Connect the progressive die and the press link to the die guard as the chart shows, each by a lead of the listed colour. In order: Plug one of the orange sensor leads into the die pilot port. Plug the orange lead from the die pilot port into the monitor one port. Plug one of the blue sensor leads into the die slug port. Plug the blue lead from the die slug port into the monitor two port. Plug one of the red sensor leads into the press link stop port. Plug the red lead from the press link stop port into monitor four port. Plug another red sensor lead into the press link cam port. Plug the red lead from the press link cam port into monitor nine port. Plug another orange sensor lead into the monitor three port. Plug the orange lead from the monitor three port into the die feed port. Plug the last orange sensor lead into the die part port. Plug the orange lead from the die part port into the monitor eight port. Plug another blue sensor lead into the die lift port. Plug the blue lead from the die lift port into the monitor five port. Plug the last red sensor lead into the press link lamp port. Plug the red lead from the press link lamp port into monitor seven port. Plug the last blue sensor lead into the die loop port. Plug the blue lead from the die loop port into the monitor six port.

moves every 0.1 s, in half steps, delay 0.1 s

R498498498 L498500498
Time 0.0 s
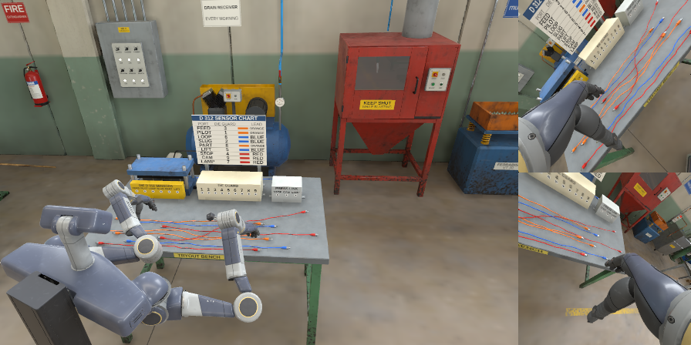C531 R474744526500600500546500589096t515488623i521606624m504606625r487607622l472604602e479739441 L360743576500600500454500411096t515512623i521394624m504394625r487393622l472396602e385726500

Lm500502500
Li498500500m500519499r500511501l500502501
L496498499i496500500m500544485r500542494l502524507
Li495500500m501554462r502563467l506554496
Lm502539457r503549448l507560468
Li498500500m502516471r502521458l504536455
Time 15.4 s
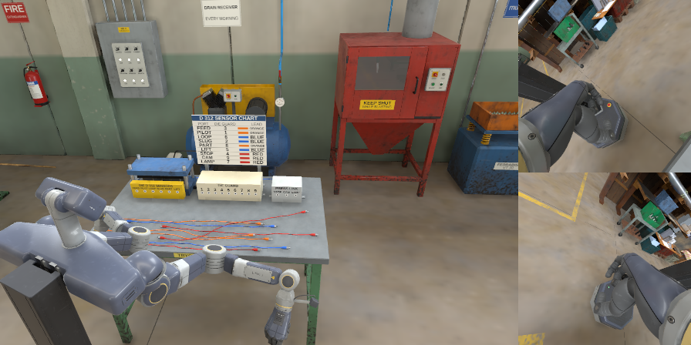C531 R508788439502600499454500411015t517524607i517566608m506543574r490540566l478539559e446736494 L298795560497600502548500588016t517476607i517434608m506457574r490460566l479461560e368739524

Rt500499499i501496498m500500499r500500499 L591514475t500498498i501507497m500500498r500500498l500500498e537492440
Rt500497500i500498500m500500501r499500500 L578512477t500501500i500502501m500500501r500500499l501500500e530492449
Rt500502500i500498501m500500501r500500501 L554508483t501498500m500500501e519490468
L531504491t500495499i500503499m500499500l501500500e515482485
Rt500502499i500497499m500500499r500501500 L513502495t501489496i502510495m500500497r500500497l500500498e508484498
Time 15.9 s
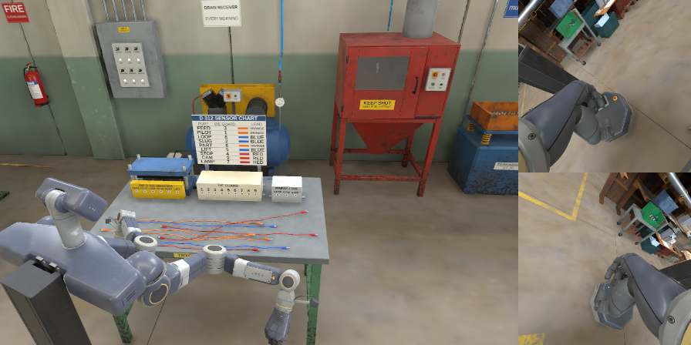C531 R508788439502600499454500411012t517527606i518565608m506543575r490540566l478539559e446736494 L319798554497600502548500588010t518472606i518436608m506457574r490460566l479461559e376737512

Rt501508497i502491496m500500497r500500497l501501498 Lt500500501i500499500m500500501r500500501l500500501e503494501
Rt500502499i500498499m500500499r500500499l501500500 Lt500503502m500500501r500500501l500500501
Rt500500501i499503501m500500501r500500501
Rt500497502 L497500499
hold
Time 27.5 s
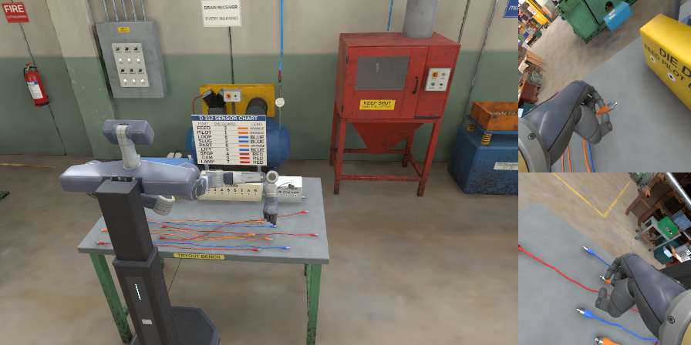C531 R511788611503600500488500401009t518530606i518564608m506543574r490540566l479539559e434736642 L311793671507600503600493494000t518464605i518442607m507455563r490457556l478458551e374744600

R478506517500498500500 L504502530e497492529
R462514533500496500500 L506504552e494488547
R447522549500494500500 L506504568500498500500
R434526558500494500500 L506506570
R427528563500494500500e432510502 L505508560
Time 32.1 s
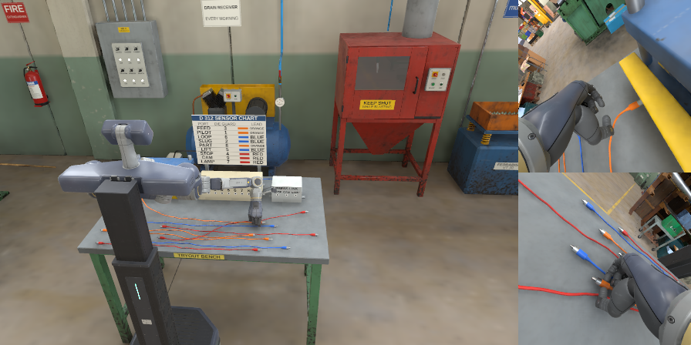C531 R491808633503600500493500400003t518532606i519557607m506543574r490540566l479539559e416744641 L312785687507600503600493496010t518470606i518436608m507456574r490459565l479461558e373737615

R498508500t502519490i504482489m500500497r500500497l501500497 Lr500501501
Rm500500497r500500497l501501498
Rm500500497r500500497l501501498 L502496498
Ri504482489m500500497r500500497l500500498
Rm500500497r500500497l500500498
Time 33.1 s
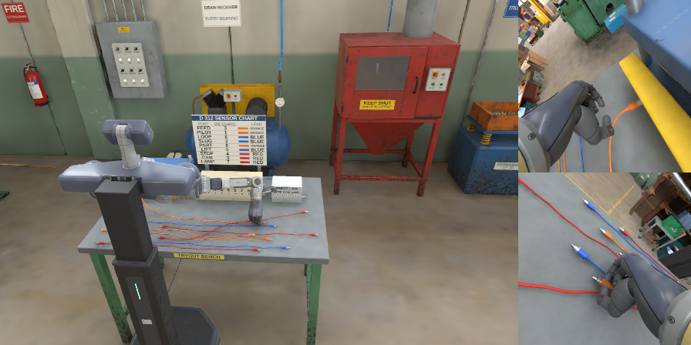C531 R491808633503600500494500400000t517535605i519557607m506543565r490541557l479541552e416744641 L312784687507600503600493496010t518471606i518436608m507456574r490460566l478461560e373737615

L478500488500490500500
L462500482500482500500
Rm500501500r500502499 L449502476500474500500
L438502469498470502500
L431502464498466502500e480498537
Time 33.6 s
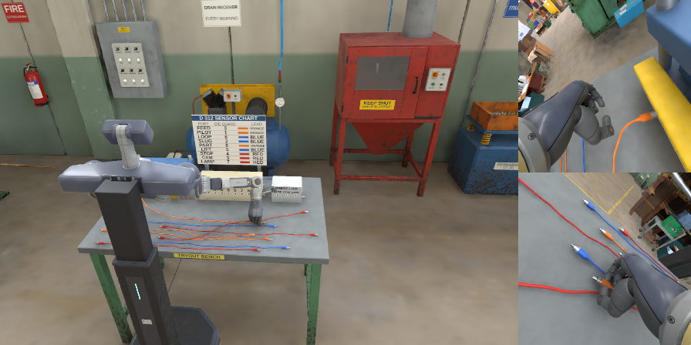C531 R491808633503600500494500400001t517535605i519557607m506545563r490543556l478542551e416744641 L303785683506600504599493512010t518471606i518436608m507456574r490460566l478461560e370738619

L427502464498464500500
L427500464498466500500
L427500464498466502500
R498504498 L427502464498464502500
R498494498 L427502466498464502500e462498549
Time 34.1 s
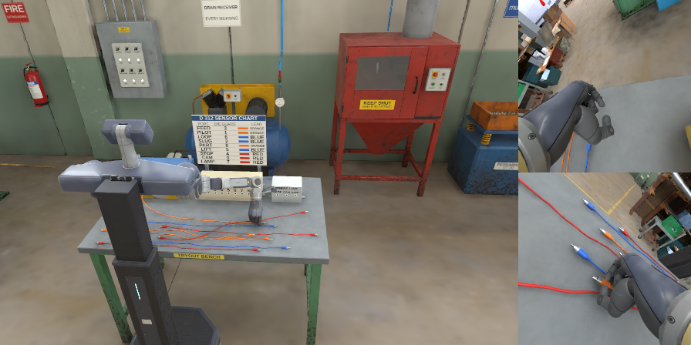C531 R491808633503600500494500400001t517535605i519557607m506545563r490543556l478542551e416744641 L282785673504600504589495544010t518471606i518436608m507456574r490460566l478461560e362739631

R494476499e493486509 L429502464498466502500e458494549
R488450501500496500500e479478513 L429500464500466502500e453498548
R474436505500488500500e461480509 L427502464500466502500e445500547
R449452512502478500500e431494498 L425502465498466502500e439498548
R428474521502468500500e410504487 L425502465498466500500
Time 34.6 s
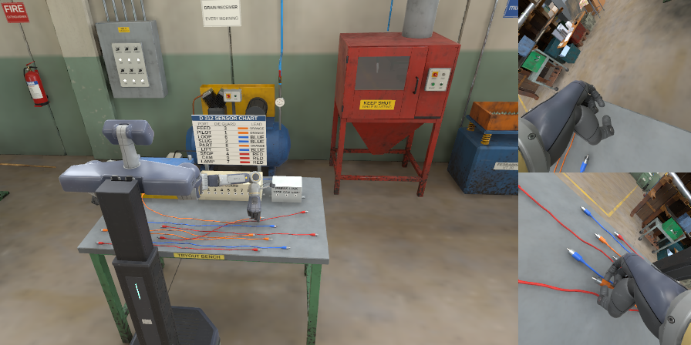C531 R487798634502600500500500400001t517535605i518557608m506545563r490543556l478542551e406740642 L262786664501600503570497572010t518471606i518436608m507456574r490460566l478461560e348737645

R420488522500464500500e404510475 L425502465500464500500
R422494521500464502500e407512465 L427502464498464502500
R422498521500464502500e415510460 L429502464498466502500
R422498521500464502500e418508455 L429502464500466502500
R422498523502462502500e424506451 L429502464500466502500
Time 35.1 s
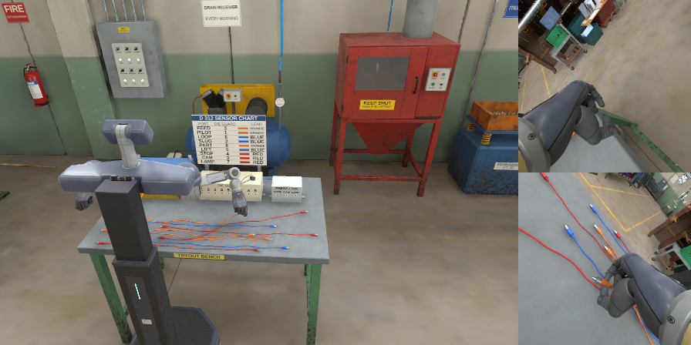C531 R465795641501600502534501406001t517535605i518557608m506545563r490543556l478542551e380743632 L242787654500600502542498591010t518471606i518436608m507456574r490460566l478461560e327736655

R424498523502462502500e429506446 L431500466498466502500
R424498521500464502500e437504443 L438500469498470502500
R424498521500464500500e443502442 L451500474500476502500
R424498523502464502500 L468500482500484502500
R426498523502464502500 L482500488500490502500
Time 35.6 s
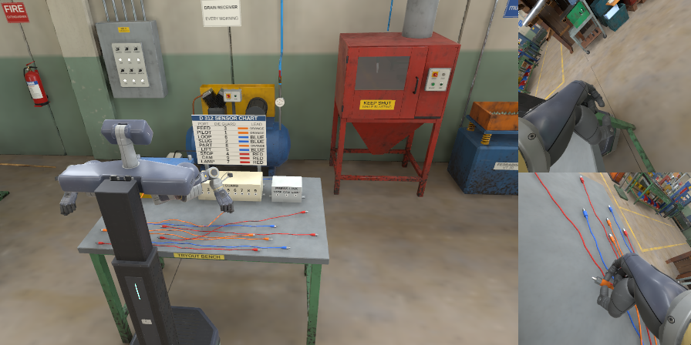C531 R443795648500600504565503424001t517535605i518557608m506545563r490543556l478542551e362744615 L225787646498600501515500599010t518471606i518436608m507456574r490460566l478461560e307734658

R426498523500464502500
R424498521500464502500e465496444
R424496521500464502500e467494446 L502498498500500500500
R424496523502464502500e474498449 L502498498
R424498523502462502500e480498450
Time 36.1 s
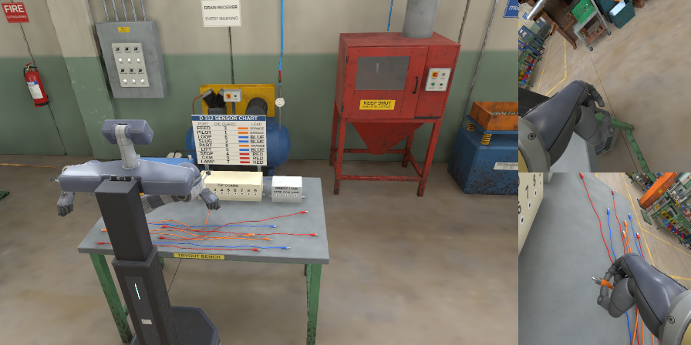C531 R421794655498600504587504451001t517535605i518557608m506545563r490543556l478542551e353744599 L223788645498600500512500599010t518471606i518436608m507456574r490460566l478461560e306734658

R426498521502464502500e485498456
R434498520502468502500e488498463
R446498517500474502500e491498475
R465498510500482500500e496498484
R482498504500490500500
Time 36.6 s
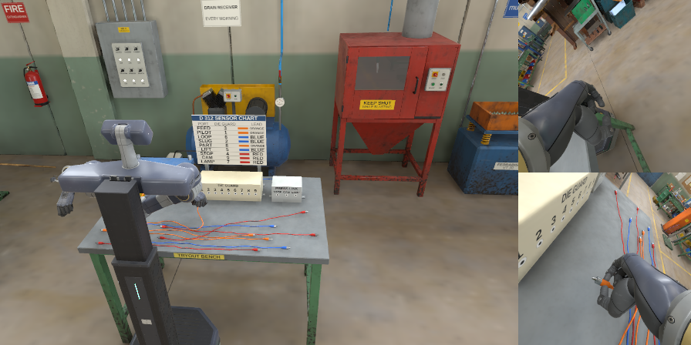C531 R403793661496600504598505480001t517535605i518557608m506545563r490543556l478542551e350744590 L223787645498600500512500599010t518471606i518436608m507456574r490460566l478461560e306734658

R494498501
R498500498502498502500
R500500498
R502498498500500500500
hold
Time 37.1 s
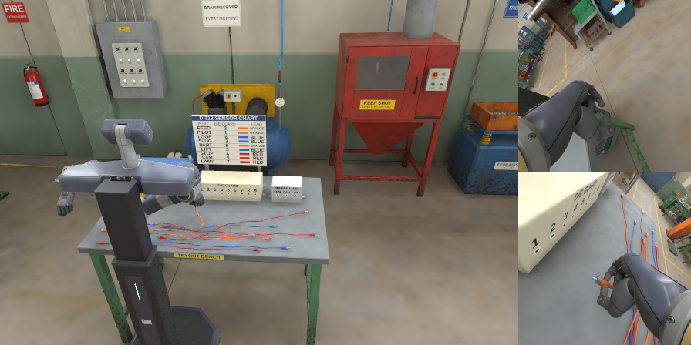C531 R401793661495600504598505483001t517535605i518557608m506545563r490543556l478542551e350744589 L223787646498600501512500599010t518471606i518436608m507456574r490460566l478461560e306734658

hold
R502500498
hold
hold
R503500496 L504498498
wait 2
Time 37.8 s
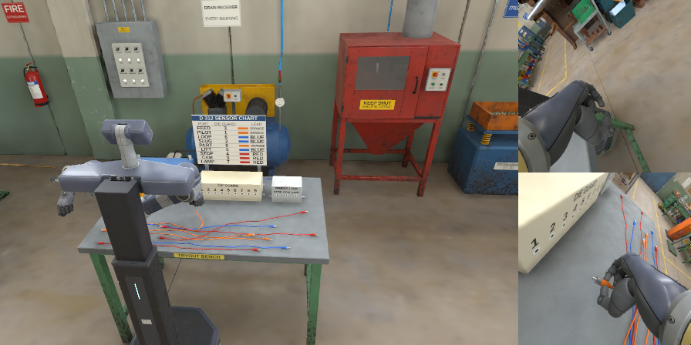C531 R401793661495600504598505483001t517535605i518557608m506545563r490543556l478542551e350744589 L224787646498600501512500599010t518471606i518436608m507456574r490460566l478461560e306734658

hold
R503500512
R506500530502502500500
R508502551504504500500 L502498498
R510502567506504499500
R510506567e516488563
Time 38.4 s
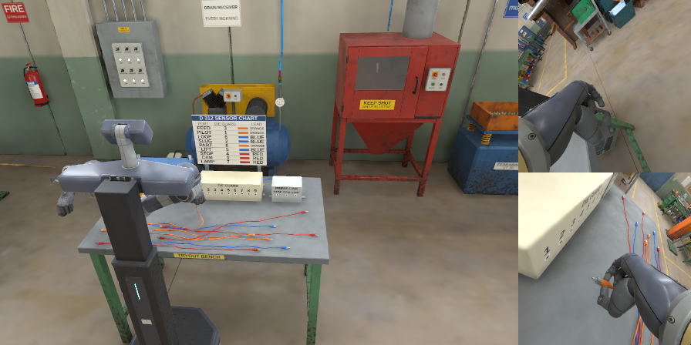C531 R402794670496600506598505481001t517535605i518557608m506545563r490543556l478542551e352743599 L224787645498600501512500599010t518471606i518436608m507456574r490460566l478461560e306734658

R509508559e517486556
R505506546
R506504534
R505504524
R504500518
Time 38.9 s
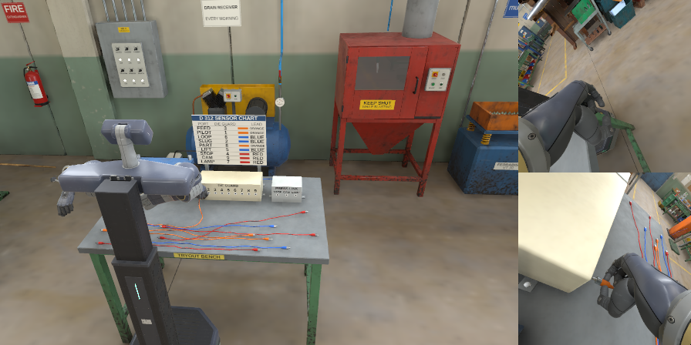C531 R404796684496600507598505481001t517535605i518557608m506545563r490543556l478542551e357741610 L224787645498600501512500599010t518471606i518436608m507456574r490460566l478461560e306734658

R504498516
R502498514
R501498512
R501498512i504480487
R502498516
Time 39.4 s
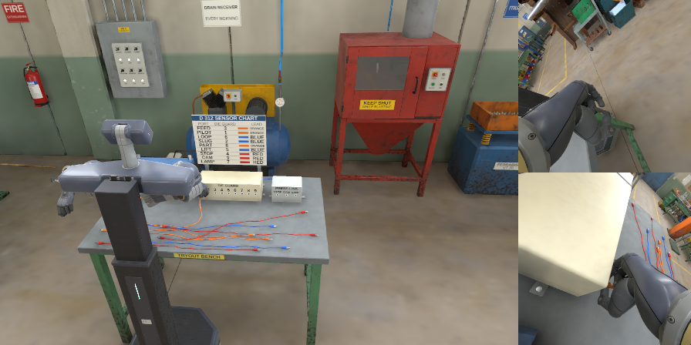C531 R404796688496600507598505481001t516535605i518557608m506545563r490543556l478542551e359740614 L224787645498600501512500599010t518471606i518436608m507456574r490460566l478461560e306734658

R500498518
R498498520
R499496522
hold
hold
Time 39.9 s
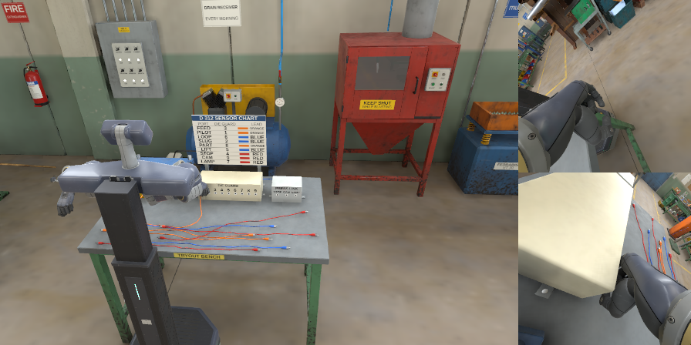C531 R405796690496600506598505480000t513536604i519557609m506545563r490543556l478542551e360740616 L224787645498600501512500599010t518471606i518436608m507456574r490460566l478461560e306734658

R500498498
R501500490500500500500t505513494i503484490
R501500490t501505498i501494497
R501500490t498500500i500501500
Rt499498500i500502500
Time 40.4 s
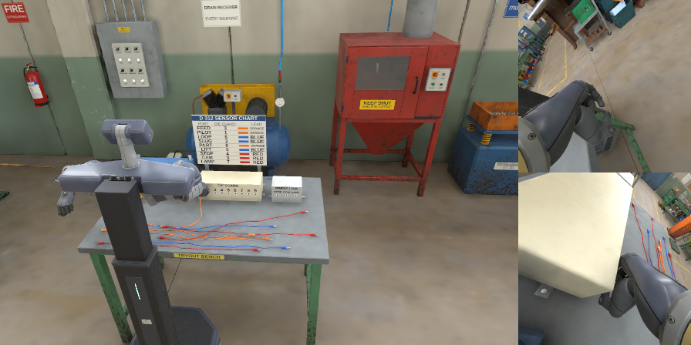C531 R404796690496600507598505480001t514535605i519558609m506545563r490543556l478542551e359740614 L223788646498600500512500599010t518471606i518436608m507456574r490460566l478461560e306734658

Rt499497500i500502499
hold
Rt499499499
Ri500501500m500500501
R502496498t502501501i499501500m500499505r500500503l500498504
